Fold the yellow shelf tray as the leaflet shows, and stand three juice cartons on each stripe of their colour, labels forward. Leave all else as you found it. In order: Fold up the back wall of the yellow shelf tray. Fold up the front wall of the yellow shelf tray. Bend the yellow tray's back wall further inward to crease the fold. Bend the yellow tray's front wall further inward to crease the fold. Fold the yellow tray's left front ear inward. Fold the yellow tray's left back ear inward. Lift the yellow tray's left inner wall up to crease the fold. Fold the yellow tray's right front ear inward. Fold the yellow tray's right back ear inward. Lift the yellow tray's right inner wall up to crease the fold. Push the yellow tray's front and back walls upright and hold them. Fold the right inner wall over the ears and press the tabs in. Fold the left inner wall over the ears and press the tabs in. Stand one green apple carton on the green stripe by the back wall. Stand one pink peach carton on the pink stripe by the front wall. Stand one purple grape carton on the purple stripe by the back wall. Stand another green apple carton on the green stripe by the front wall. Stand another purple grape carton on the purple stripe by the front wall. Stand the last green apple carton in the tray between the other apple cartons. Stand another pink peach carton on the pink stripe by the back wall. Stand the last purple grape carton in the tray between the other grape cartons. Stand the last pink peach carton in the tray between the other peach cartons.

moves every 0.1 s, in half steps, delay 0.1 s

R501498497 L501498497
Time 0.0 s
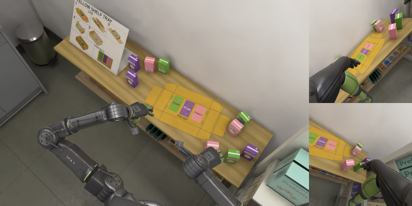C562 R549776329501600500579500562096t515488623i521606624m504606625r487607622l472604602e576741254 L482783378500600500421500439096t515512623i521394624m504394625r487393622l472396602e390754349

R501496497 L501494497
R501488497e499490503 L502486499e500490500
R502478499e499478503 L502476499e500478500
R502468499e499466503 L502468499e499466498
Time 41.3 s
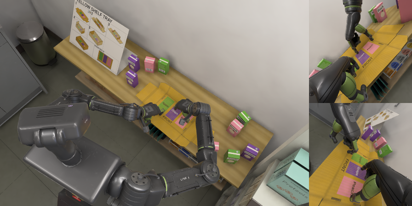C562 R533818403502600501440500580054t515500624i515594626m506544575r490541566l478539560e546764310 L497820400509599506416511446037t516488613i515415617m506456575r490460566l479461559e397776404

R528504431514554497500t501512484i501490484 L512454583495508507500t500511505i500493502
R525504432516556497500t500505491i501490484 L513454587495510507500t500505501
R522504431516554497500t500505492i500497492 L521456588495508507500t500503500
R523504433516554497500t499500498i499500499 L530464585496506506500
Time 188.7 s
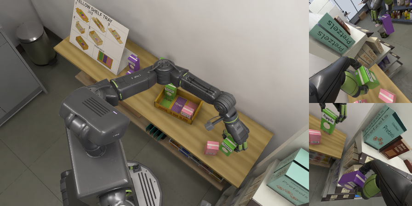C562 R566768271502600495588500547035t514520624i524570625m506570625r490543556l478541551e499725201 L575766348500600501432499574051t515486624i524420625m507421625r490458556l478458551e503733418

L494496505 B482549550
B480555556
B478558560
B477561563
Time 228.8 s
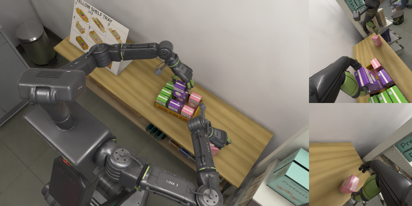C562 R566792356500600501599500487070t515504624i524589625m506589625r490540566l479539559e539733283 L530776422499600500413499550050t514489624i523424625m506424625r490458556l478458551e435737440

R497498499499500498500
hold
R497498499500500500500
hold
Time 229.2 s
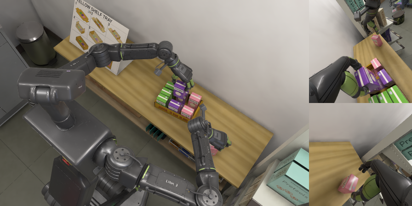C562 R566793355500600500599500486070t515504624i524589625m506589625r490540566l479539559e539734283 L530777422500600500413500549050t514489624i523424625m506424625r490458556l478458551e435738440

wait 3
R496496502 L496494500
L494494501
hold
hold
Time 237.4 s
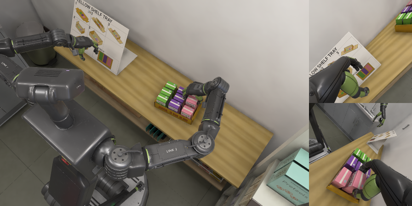C562 R544797413502600502413501550051t514513624i524578625m507578625r490543556l478541551e540743334 L411779473500600500422500437060t515491624i523416625m506416625r490460566l479460559e319724432

R502540495
R500528496
R500520496t502513499i499495500
R500518496
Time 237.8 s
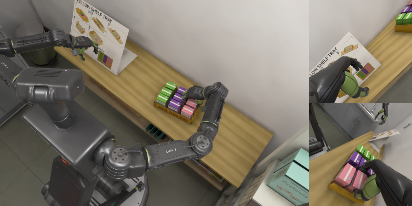C562 R545803413501600503413500550051t514513624i524578625m507578625r490543556l478541551e539746335 L411779473500600500422500437060t515491624i523416625m506416625r490460566l479460559e319724432

hold
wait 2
R504510494t500511499m499495500
Rt500508499i500496499m499496500
R505508496t500506499r500499501l500500501
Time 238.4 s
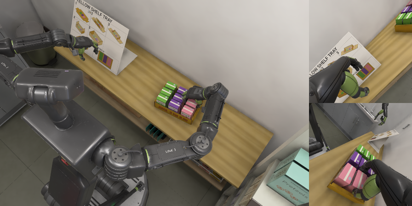C562 R545804413500600504413498549051t515513624i523579626m507579625r490543556l478541551e539747335 L411779473500600500422500437060t515491624i523416625m506416625r490460566l479460559e320724433

Rt500505500i500497500m500496500r500499502l500500502
R504508494t500504500m500497500r500499503l501499503
Rt500504500i500498500r500499503
Rt500504500r500499503l501499502
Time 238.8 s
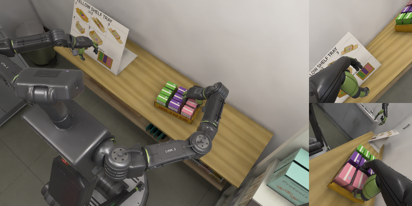C562 R545804413500600503413499549052t515512624i524579626m507580625r490542558l478541553e539747336 L411779473500600500422500437060t515491624i523416625m506416625r490460566l479460559e320724433

Rt500503500m499497500r500499503l500499502
hold
Rr500500502l500500502
Ri500498500
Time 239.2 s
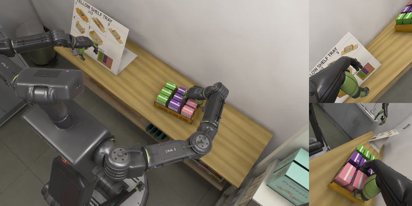C562 R545804413500600503413499549053t515512625i524579626m507580625r490541561l478540555e539747336 L411779473500600500422500437060t515491624i523416625m506416625r490460566l479460559e320724433

Rr500500501
Rt500502500i500499500m500498500
R503506496t500501500m500499500
R503504496t500499500i500501500m500501500r500500499
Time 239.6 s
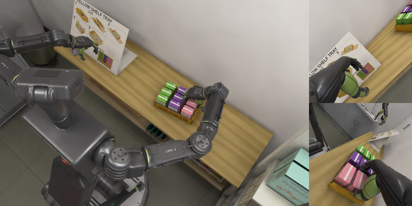C562 R545804413500600503413499549053t515511625i524579626m507580625r490541563l478540557e539747336 L411779473500600500422500437060t515491624i523416625m506416625r490460566l479460559e320724433

Rt500498500i500502500m500502500
R502502495
hold
R500502496497500499500t500501500
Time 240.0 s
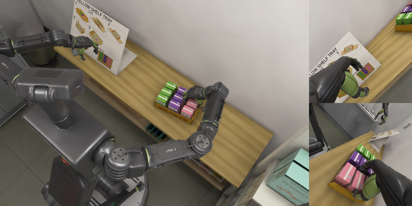C562 R545803413501600503413499549057t515510625i524581626m507582625r490541562l478540557e539746336 L411779473500600500422500437060t515491624i523416625m506416625r490460566l479460559e319724433

Rt500501500
hold
Rm499500501
R501504497
R501506497
hold
R500504496
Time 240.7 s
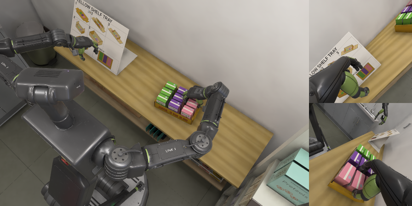C562 R545803413501600503413499549057t515510625i524581626m507582625r490541562l478540557e539746336 L411779473500600500422500437060t515491624i523416625m506416625r490460566l479460559e319724433

R500492496
R501474493499502498500t500498500i500502500m499502500
R502448481499512498500m500502500
R503432461498522501500i500501500
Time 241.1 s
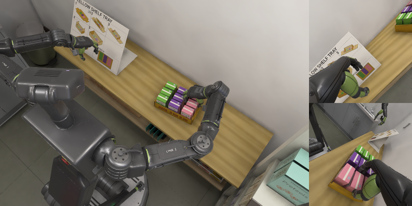C562 R546800412501600502414500551058t515510625i524582626m506583626r490541562l478540557e539745335 L411779474500600500422500437060t515491624i523416625m506416625r490460566l479460559e319724433

R505432424498534501500i500502500r500500502l500500501e525466392
R507442392498542501500t500501500
R507452378499544503500l500500502
R506462386499542503500r500500502
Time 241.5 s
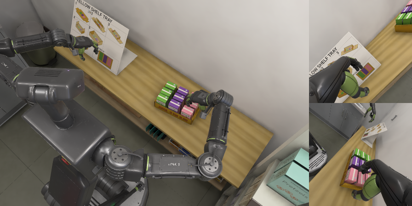C562 R547787394501600500431501572060t515509625i524584626m506584626r490541563l478540557e544739312 L411779473500600500422500437060t515491624i523416625m506416625r490460566l479460559e319724432

R505474415499532503500
R503484447499520503500
R499492476r500499501l501499501
R499496494500502500500
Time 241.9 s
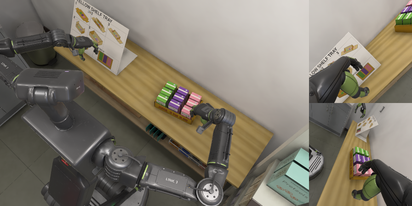C562 R548782378500600500447500585060t515509625i524585626m506584626r490541565l478540559e541734289 L411778473500600500422500437060t515491624i523416625m506416625r490460566l479460559e319724433

hold
hold
hold
hold
hold
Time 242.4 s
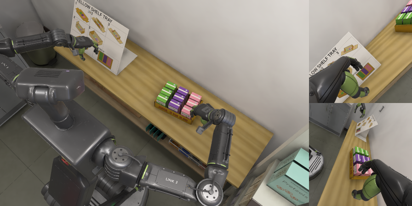C562 R548782378500600500448500585060t515509625i524585626m506584626r490540566l479539560e541734288 L411779473500600500422500437060t515491624i523416625m506416625r490460566l479460559e319724433

hold
hold
hold
hold
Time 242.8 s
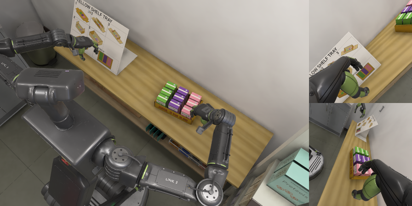C562 R548782378500600500448500585060t515509625i524585626m506584626r490540566l479539560e541734288 L411779473500600500422500437060t515491624i523416625m506416625r490460566l479460559e319724433

hold
hold
hold
hold
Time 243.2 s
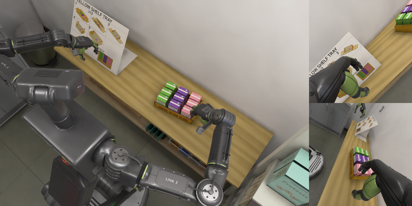C562 R548782378500600500448500585060t515509625i524585626m506584626r490540566l479539560e541734288 L411779473500600500422500437060t515491624i523416625m506416625r490460566l479460559e319724433

done
